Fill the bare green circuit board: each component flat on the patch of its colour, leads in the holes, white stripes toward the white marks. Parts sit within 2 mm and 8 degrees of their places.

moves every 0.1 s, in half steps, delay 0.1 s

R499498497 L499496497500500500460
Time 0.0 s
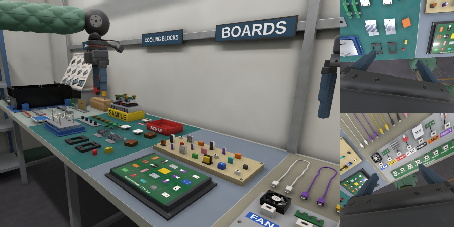C513 R574527325500600500549500413110e589491201 L436529439500600500550500413110e319474390

L501498496500502500460
L506500494500502500460
L523504487500508500460
L548510478500514500460
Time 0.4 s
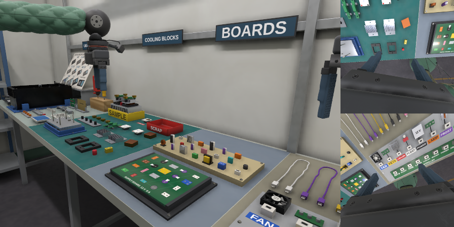C513 R574527325500600500549500413110e589491201 L437529439500600500549500413072e320475390

L567518472500520500460
L577522467500524500500
L579522468500524500500e565574571
L567518470501522498500e562562559
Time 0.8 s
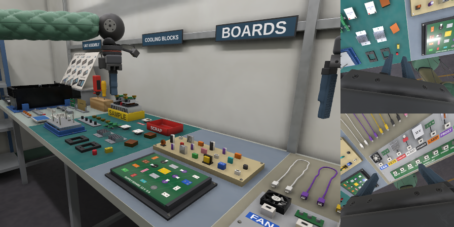C513 R574527325500600500549500413110e589491201 L452534433499600500535500406024e328482400

L555514474501518498500e555518538
L549510474501516498500e553454512
L551510475500516500500e558414499
L560514472500520500500e574396494
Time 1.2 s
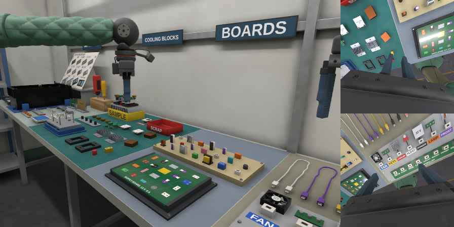C513 R573527325500600500549500413110e589491201 L464538429500600500523500403024e338485407

L574518468501524498500e588412503
L583524467501526498500
L588526466501526498500
L593526464501528498500
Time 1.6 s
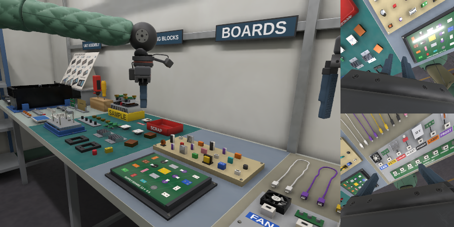C513 R574527325500600500549500413110e589491201 L480542423499600500506500400024e353468407

L599526458499532497500
L606526456499534497500
R499496496 L608528455501534498500
L613530454501534498500
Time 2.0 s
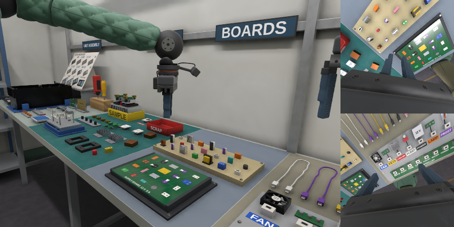C513 R574527325500600500549500413110e589491201 L501548415500600500483500401024e375460409

L613532454500534500500
L610530455501534498500
L610530455501534498500
L612528456501534498500
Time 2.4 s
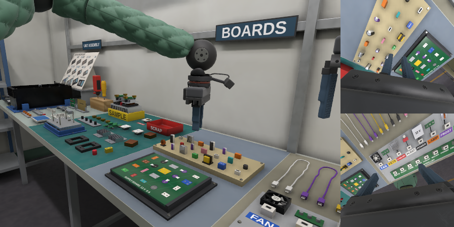C513 R574527325500600500549500413110e589491201 L523556406500600500460500408024e401456409

L612530456501534498500
L610530455501534498500
L596530461501530498500e615540493
L581528468501526498500
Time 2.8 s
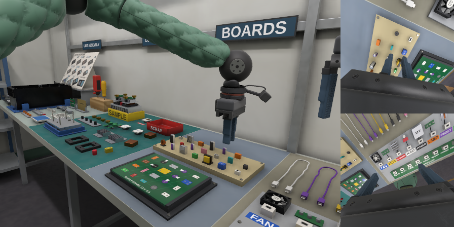C513 R574527325500600500549500413110e589491201 L546563398499600500439500421024e426457407

L551530479501518498500
L530528487501510498500
L508528494e530538510
L501526498e520542515
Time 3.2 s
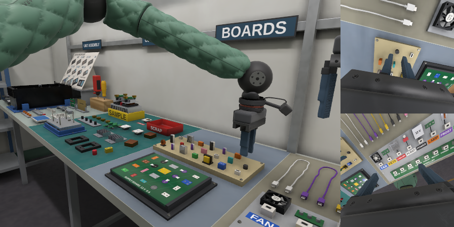C513 R574527325500600500549500413110e589491201 L556570394500600500431500428024e439462406

L498526499
L501520498500500500500
L499514497
L499508497
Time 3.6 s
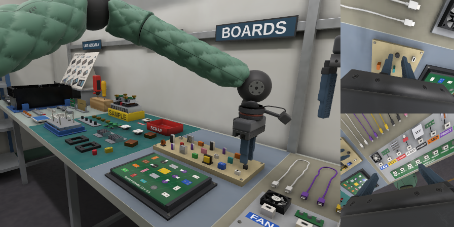C513 R574527325500600500549500413110e589491201 L556575394500600500431500428024e441467408

hold
hold
hold
hold
L499498497
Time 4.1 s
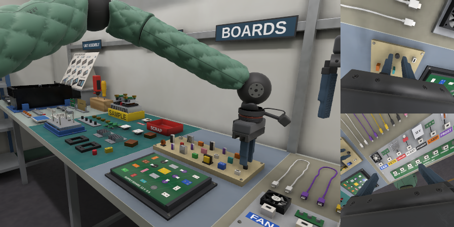C513 R574527325500600500549500413110e589491201 L556576394500600500431500428024e441468408

hold
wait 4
L499494497
L499492496
hold
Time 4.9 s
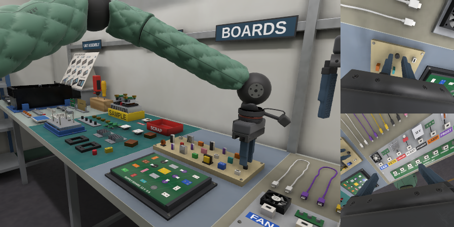C513 R574527325500600500549500413110e589491201 L556577394500600500431500428024e441468408

hold
hold
L499506497
L501516496
L501518496
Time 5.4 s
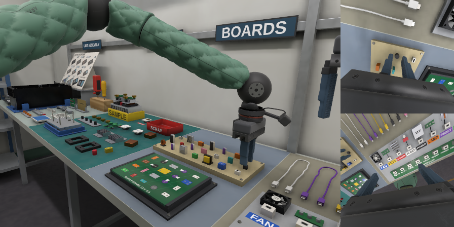C513 R574527325500600500549500413110e589491201 L556577394500600500431500428024e441468408

L501514498
hold
hold
L499496497500500500476
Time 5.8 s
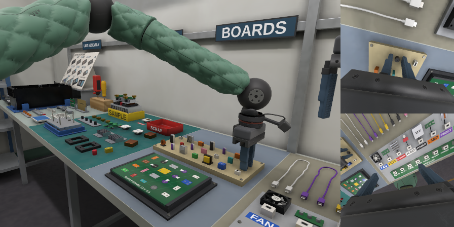C513 R574527325500600500549500413110e589491201 L556580394500600500431500428024e442469409

hold
hold
L499496497
hold
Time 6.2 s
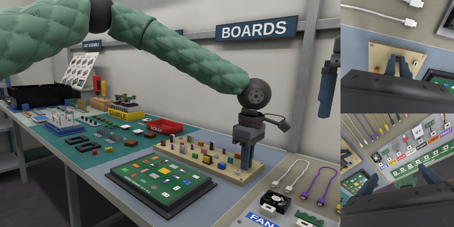C513 R574527325500600500549500413110e589491201 L556580394500600500431500428013e442469409

hold
L499488497
L499478497
L496468494
L486466491
L460474480
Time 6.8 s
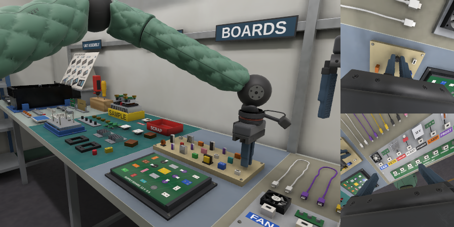C513 R574527325500600500549500413110e589491201 L556577393500600500431500428013e441468408

L431488468
L401496456
L388496449
L380496444
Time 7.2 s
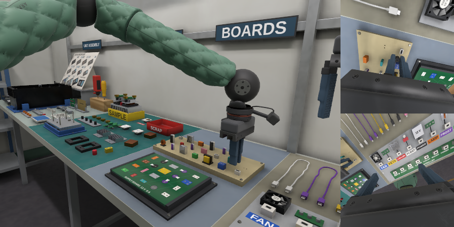C513 R574527325500600500549500413110e589491201 L544574388500600500431500428013e430464410

L378496443
L378498443
L378498443
L380498444
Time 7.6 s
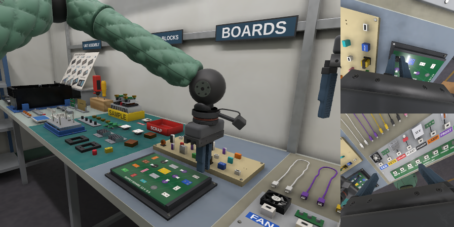C513 R574527325500600500549500413110e589491201 L519574377501600500431501428013e411462412

L387498449
L403502456
L429504467e459522509
L460506480
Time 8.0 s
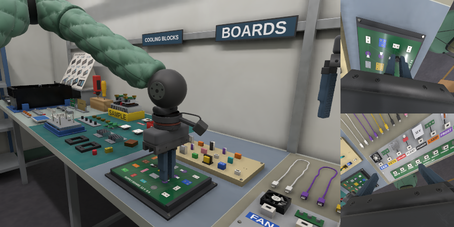C513 R574527325500600500549500413110e589491201 L496575366501600500431500428013e393464413

L484506490
L497502497
hold
hold
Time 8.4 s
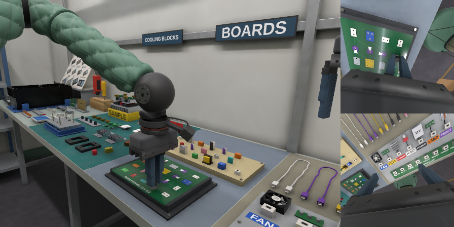C513 R574527325500600500549500413110e589491201 L491576364500600500431500428013e389466414

hold
hold
hold
hold
L498502499
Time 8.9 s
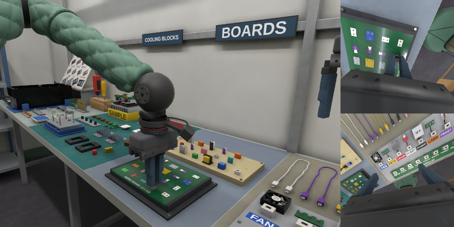C513 R574527325500600500549500413110e589491201 L491576364500600500431500428013e389466414

L497506501
L497506501
L498506499
L499506497
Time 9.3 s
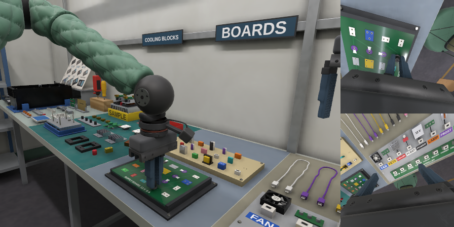C513 R574527325500600500549500413110e589491201 L491578365500600500431500428013e389467415

L499504497
hold
hold
L499498497500500500510
L499498497500500500508
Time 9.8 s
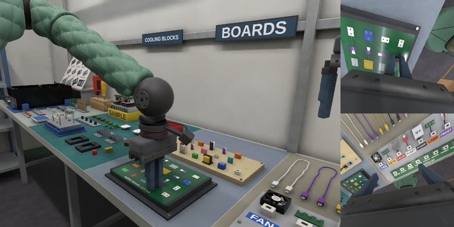C513 R574527325500600500549500413110e589491201 L491579365500600500431500428013e390467415

hold
L501498498
L501494498
L499486497
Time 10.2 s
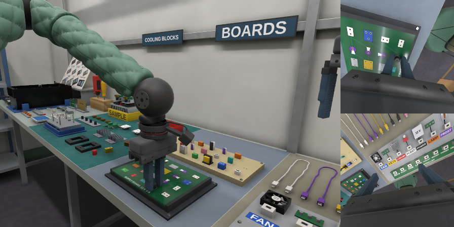C513 R574527325500600500549500413110e589491201 L491579365500600500431500428021e390467415

L499478497
L499474497
L510478501
L529488508
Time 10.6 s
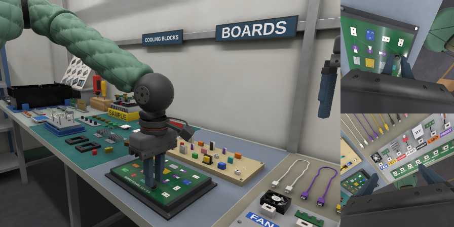C513 R574527325500600500549500413110e589491201 L491576365500600500431500428021e388466414

L557494517
L584496527
L604498536
L612498538
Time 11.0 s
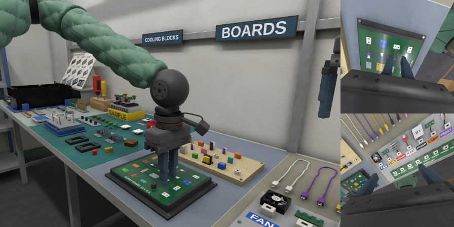C513 R574527325500600500549500413110e589491201 L502574368500600500431500428021e398463413

L615496539e606504492
L617496540e606512492
L614498539
L610498537
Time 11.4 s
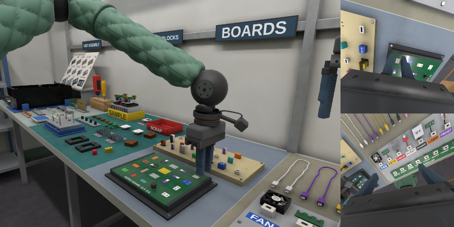C513 R574527325500600500549500413110e589491201 L525575377499600500431499428021e418462411

L595500532
L570502524
L544502515
L517502506
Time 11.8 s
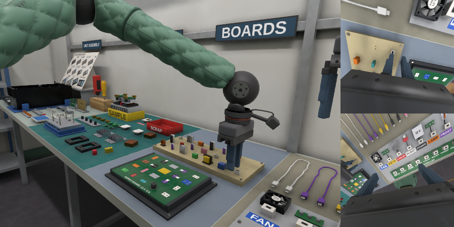C513 R574527325500600500549500413110e589491201 L545575384499600499431499428021e434464409

L502502501
hold
hold
hold
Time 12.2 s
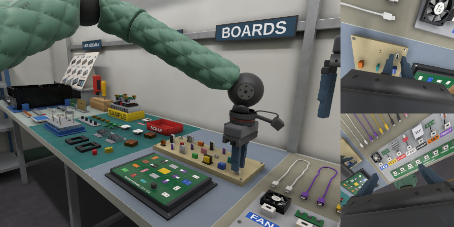C513 R574527325500600500549500413110e589491201 L547576385500600500431500428021e436465408

L501506498
L499514497
L499516497
L499512497
hold
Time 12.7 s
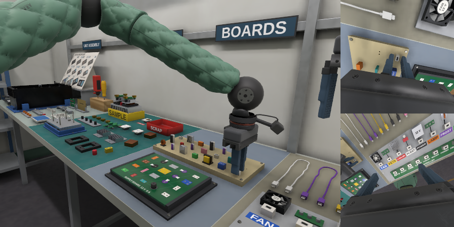C513 R574527325500600500549500413110e589491201 L548579385500600500431500428021e437466409

hold
L499496497500500500479
hold
hold
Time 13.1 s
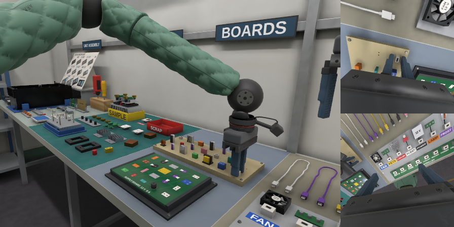C513 R574527325500600500549500413110e589491201 L547580385500600500431500428021e437466409

hold
hold
hold
L499488497
L499478497
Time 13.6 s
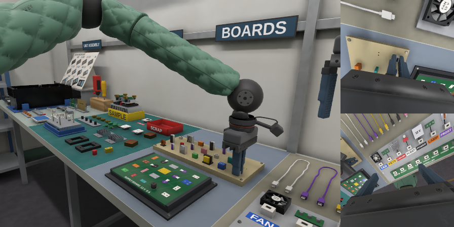C513 R574527325500600500549500413110e589491201 L547580385500600500431499428008e437466409

L498468495
L488466492
L463476479
L434488465
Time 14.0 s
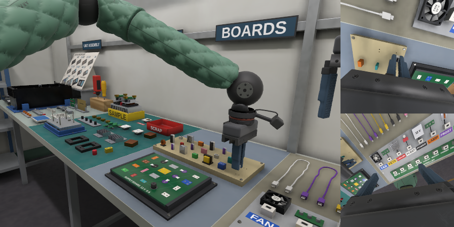C513 R574527325500600500549500413110e589491201 L546575384500600500431500428008e435464408

L409496450
L395496441
L387498436
L385498435
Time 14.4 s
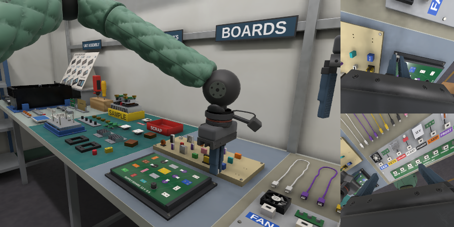C513 R574527325500600500549500413110e589491201 L527574374500600500431500428008e422461410

L387498436
L390498437e440506509
L408502447e454510510
L434506463e474510508
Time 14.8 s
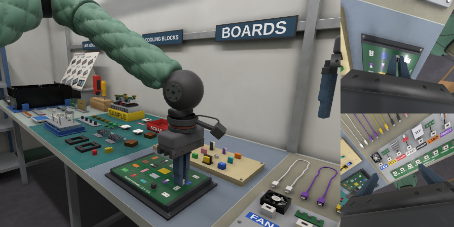C513 R574527325500600500549500413110e589491201 L504575361501600500431500428008e406459411

L463506479e494508504
L484504490
L497502497
hold
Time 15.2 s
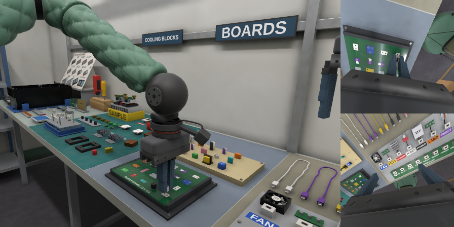C513 R574527325500600500549500413110e589491201 L498576358500600500431500428008e401460412

hold
hold
L499500497
L501504498
L501506498
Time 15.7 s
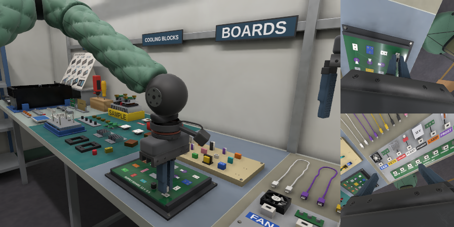C513 R574527325500600500549500413110e589491201 L498577358500600500431500428008e401460412

L499506497
L499506497
L499504497
hold
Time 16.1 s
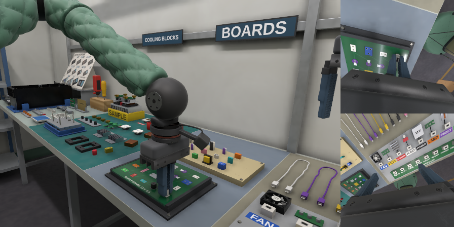C513 R574527325500600500549500413110e589491201 L498579358500600500431499428008e402461412

hold
L499498497501500498510
L499498497501500498508
hold
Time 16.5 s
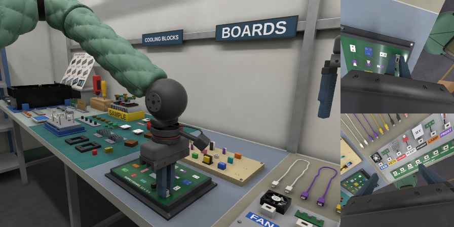C513 R574527325500600500549500413110e589491201 L498579358500600500431500428018e402461412

hold
L501492498
L499484497
L501470498
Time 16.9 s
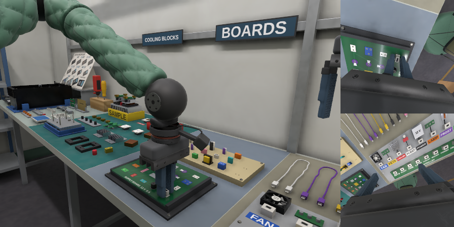C513 R574527325500600500549500413110e589491201 L498578358500600500431500428016e402461412

L502454501
L514454515
L529466538
L548482563499500502503
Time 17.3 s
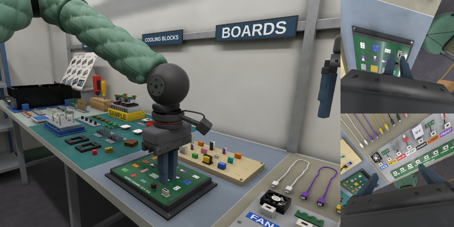C513 R574527325500600500549500413110e589491201 L500571360501600500431500428016e398459411

L564492585
L573496595
L575498597e549522510
L576496598503500499500e554524510
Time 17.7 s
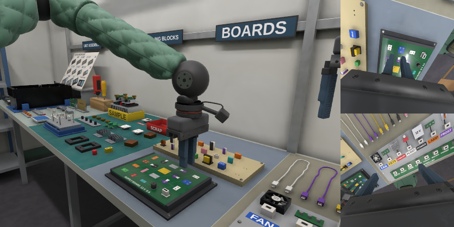C513 R574527325500600500549500413110e589491201 L513570378499600499431499428019e402461412

L576496600
L576498600
L575502597
L565510581
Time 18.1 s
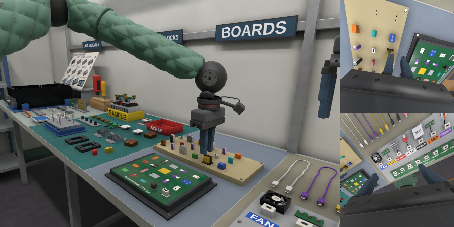C513 R574527325500600500549500413110e589491201 L529570399500600499431499428019e411465414

L549520561
L529524538
L513522517
L501514503
